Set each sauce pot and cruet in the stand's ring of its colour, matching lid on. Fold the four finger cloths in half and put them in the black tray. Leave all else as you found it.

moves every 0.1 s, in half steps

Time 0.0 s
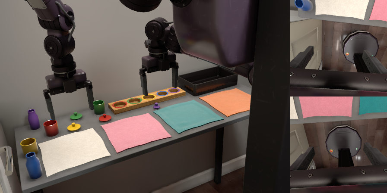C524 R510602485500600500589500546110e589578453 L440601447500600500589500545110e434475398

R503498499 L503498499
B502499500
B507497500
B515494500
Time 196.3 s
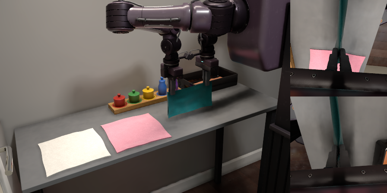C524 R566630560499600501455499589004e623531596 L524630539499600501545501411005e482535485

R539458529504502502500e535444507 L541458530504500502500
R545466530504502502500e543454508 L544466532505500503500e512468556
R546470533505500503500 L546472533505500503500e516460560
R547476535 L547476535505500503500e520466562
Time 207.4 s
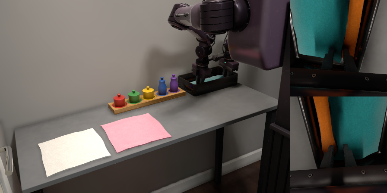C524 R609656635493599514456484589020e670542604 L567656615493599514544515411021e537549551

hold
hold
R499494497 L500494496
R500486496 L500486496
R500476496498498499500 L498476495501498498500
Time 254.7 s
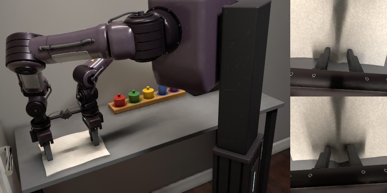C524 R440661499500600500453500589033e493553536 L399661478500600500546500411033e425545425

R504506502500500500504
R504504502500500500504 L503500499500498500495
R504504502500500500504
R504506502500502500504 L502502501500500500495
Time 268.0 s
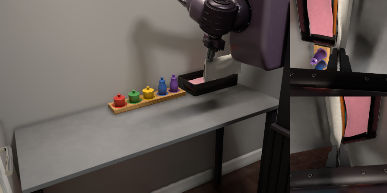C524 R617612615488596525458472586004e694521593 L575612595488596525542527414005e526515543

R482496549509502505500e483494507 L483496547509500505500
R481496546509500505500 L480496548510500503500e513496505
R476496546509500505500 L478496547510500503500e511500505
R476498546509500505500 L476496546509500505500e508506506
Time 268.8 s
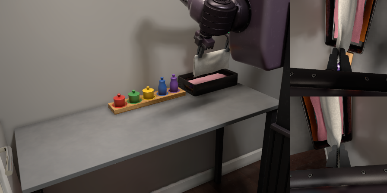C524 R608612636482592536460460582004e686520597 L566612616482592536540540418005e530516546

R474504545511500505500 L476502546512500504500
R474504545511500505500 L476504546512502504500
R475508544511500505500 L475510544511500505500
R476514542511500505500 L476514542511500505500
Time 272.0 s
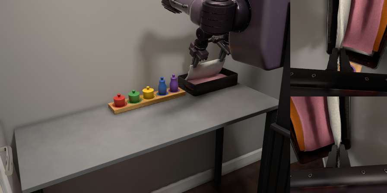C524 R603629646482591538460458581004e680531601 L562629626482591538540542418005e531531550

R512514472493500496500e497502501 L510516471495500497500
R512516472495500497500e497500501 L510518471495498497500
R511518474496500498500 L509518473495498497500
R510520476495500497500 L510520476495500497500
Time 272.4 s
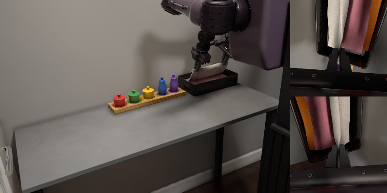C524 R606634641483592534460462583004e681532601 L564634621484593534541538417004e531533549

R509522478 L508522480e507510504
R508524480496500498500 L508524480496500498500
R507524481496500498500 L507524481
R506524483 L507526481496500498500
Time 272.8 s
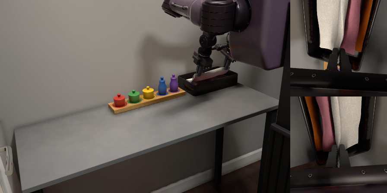C524 R608639637485593532459464584004e681534601 L566639617484593532541536416004e531535550

R506524483498500499500 L506524483
R506526483 L506526485
R505528487498500499500 L505528487
R504528488e499528502 L504528488
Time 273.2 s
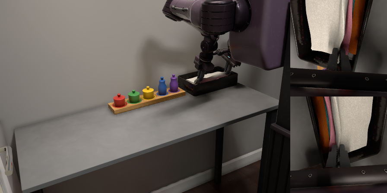C524 R609645635485594531459466584004e680537601 L567645615485594531542535416004e532539550

R503524490e502528501 L503524490
R504520493 L502520492
R503514495 L501514494
R500508496 L501508494
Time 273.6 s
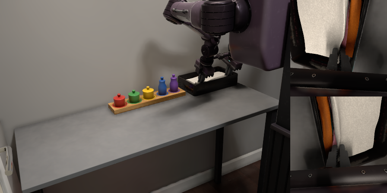C524 R609650633485594531459466584004e681541601 L568650613485594531542535416004e532543550

hold
R499500497 L497500496
hold
L499498497498500499500
L499498497
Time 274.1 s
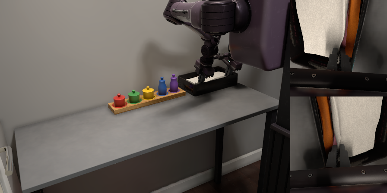C524 R609650633485594531459466584004e681542601 L568650613485594531542534416004e532543550

hold
R499498497501500498514 L499500497500500500515
R499498497501500498513 L499498497500500500513
L499498497
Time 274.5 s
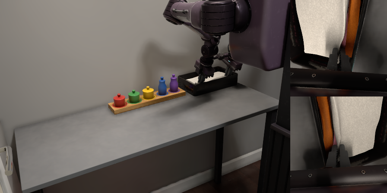C524 R609650633486594531459466584004e680542601 L568650613485594531542534416004e533543550

hold
hold
R500500496500500500497
hold
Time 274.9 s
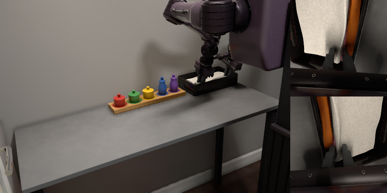C524 R609650633485594531459466584015e680542601 L568650613485594531542534416017e533543550

hold
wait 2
R502494496 L500494496
R503488495500500500503 L501490494
R502480492500498500503 L502482492e502488501
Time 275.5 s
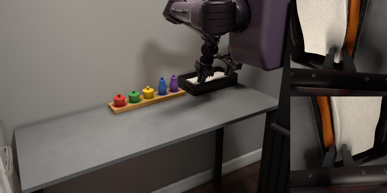C524 R610650633485594531459466584015e681541601 L568649613485594530542534416017e532542550

R503474490 L504474488502502501500e497480501
R504468488499500502500 L505468487
R505464487 L505466487
R505462487496500498500 L503466486496500498500
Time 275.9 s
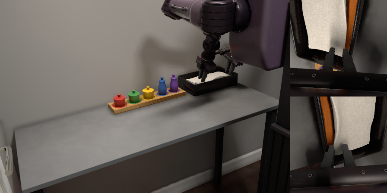C524 R611642631485594530458466584018e685538600 L569642611485594531541534415017e531537550

R504464484495500497500 L503464486493500496500
R503464486491500495500 L504464484491500495500
R504466484489500495500 L504466484491500495500
R503468486489500495500 L503468486489500495500
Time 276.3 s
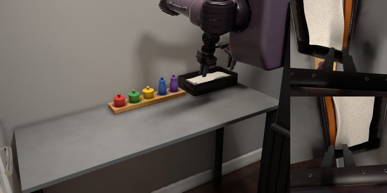C524 R612635628488596524457473586018e686535599 L570635608488596525542527413017e528533549

R503474486490500493500 L501472485489500495500
R500480491494500495500 L501480489493500496500
R499486493495500497500 L499488493495500497500e504490500
Re492494503
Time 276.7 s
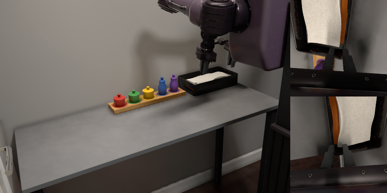C524 R612631626490598518457479588018e685533600 L570631606491598519542521412017e527531548

hold
hold
hold
R496498500 L497496492
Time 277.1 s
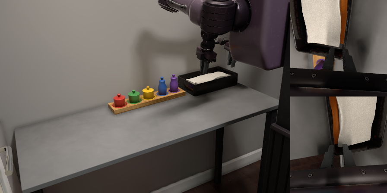C524 R612631626491598518457479588018e685532600 L570631606491598519542521412017e528530548

R490498502 L497494483
R483498503 L495492470498500499500
R477500506 L490490459496498498500
R470502510 L490488450496498498500
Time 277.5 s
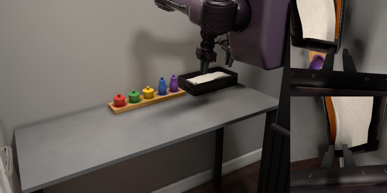C524 R608631628491598518457479588018e681532601 L569629599492598518543519412017e524529546

R468504510 L488488444496500498500
R468508510500502500500 L489486443495500497500
R468510510 L489486443495500497500
R469514509 L489486443496500498500
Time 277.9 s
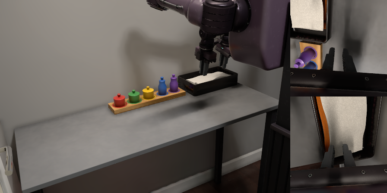C524 R601634631491598518457480588018e673534603 L567627587494599515543516411017e516527541

R472518506 L487486442496500498500
R477522502503500499500 L488486440494500499500
R481528497 L489486443494500499500
R487528495 L490488450496500498500
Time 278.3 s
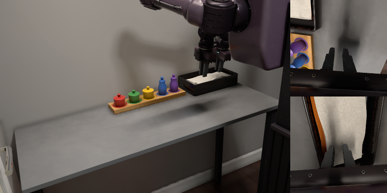C524 R596639632491598519457479588018e667537604 L565624576494599512544513411017e510525536

R492524498 L492490455496500498500e481492481
R495516497 L494492468e489492487
R499510497 L497494480e495496493
L499498488498500499500
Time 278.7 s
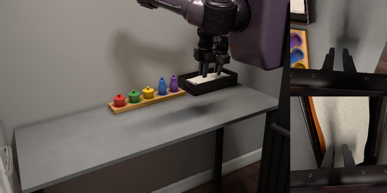C524 R595643632491598519457479588018e665539604 L563622569495599510544511411017e507523533

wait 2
R499498497
hold
R500500496
R502502496
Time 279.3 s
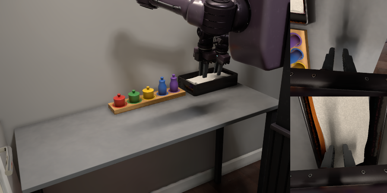C524 R595643631491598519457479588018e665539604 L563622569496599509544510411017e506523532

R502504496
R503508495
R501510494e490500502
R501508494
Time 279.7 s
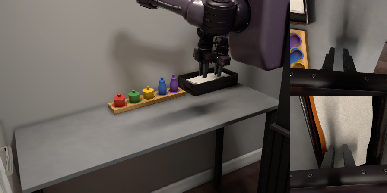C524 R595645631491598519457479588018e664540604 L563622569496599509544510411017e506524532

R501506494
R503510495499500502500
R503510495 L501498498
R503508495
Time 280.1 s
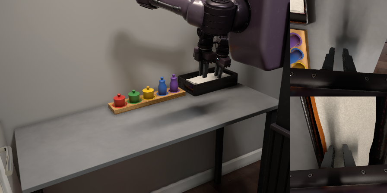C524 R596648630491598519458479588018e665541604 L563622569496599509544510411017e506524532

R503508495
R503508495
R501510494
R501510494
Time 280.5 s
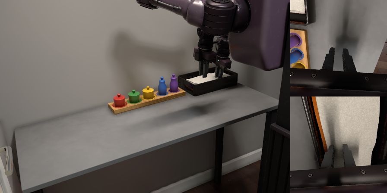C524 R596650630490598519458479588018e665542604 L563622569496599509544510411017e506523532

R503508495
R503508495500500500497
R503510495
R501508494
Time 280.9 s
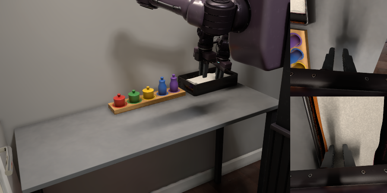C524 R596652629491598519458479588015e665543604 L563622569496599509544510411017e506524532

R501504494
hold
hold
hold
R501496498500500500503
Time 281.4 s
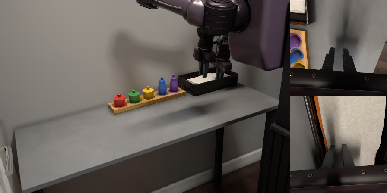C524 R596653628490598519458479588015e665544604 L563622569496599509544510411017e506524532

R502490496
R505478496
R507466495501498498500
R509458496501498498497
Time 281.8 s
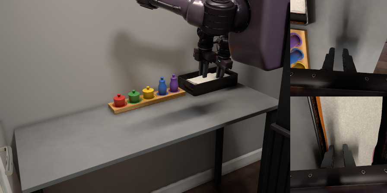C524 R597650628491598519457479588018e667541604 L563622569496599509544510411017e506524532

R511454492
R514454491
R519456489e520476497
R522458489e521472495
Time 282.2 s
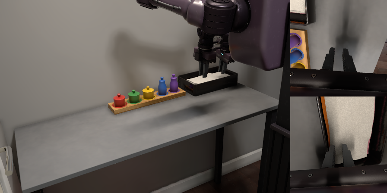C524 R601639626491598519457479588015e672536603 L563622569496599509544510411017e506523532

R523460490e526480493
R526462489e531486491
R529464488
R529468488500500500503
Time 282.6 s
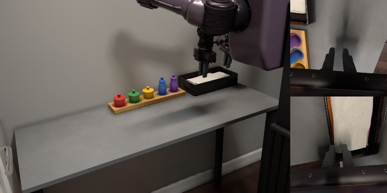C524 R606630624491598519457479588015e680532601 L563622569496599509544510411017e506523532

R526474489
R517482493
R510490494
hold
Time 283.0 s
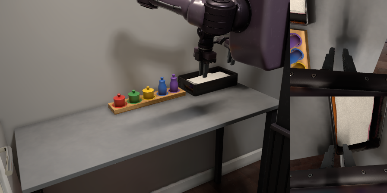C524 R611627623491598519457479588018e685531599 L563622569496599509544510411017e506523532

hold
hold
hold
hold
R505496489498500499540 L499498493500500500540
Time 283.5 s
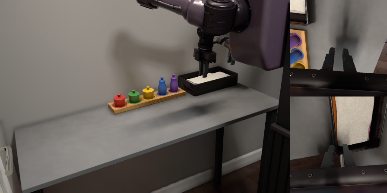C524 R611627623491598518457479588018e685531599 L563622569496599509544510411017e506523532

R515492480498500499540 L496496487500500500540
R525488468498502499540 L494494477500500500540
R536484451496502498540 L494490468498500499540
R547480439495500497540 L491488460498500499540
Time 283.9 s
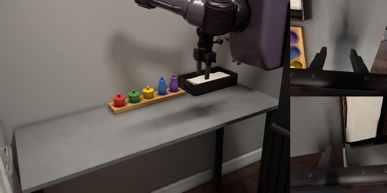C524 R616624616492598517457481588028e691530597 L562621565496600509544509411052e504523530

R552478434495500497540e542492475 L489488456498500499540
R553478433493500496540 L490490454498500499540
R553480433493500496540 L489488456498500499529
R550482438496500495540 L491488461
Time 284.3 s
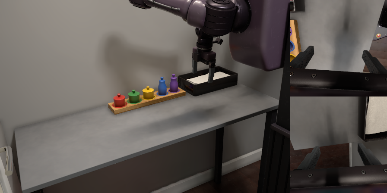C524 R628620602494599512457486589084e702530590 L560619555497600508544508411109e500522524

R543484448496500495500 L493492465
R528488463 L495494475497500501500
R516492477496500498500 L497496485e497492496
R508496488 L497498492e499492497
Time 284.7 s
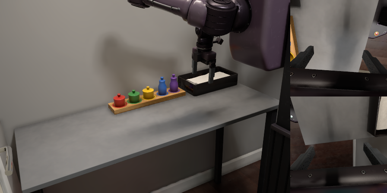C524 R635617593495599509457490589109e709531585 L559617550496600506544507410110e498521522

hold
hold
hold
hold
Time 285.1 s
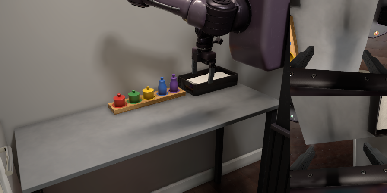C524 R635617593496599509456490589109e709532584 L559617550496600506544507410110e498520522

hold
hold
hold
hold
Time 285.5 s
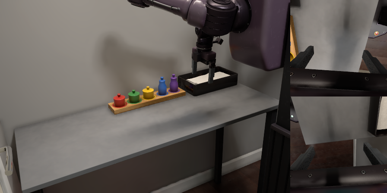C524 R635617593496599509456490589109e709532584 L559617550496600506544507410110e498520522

done
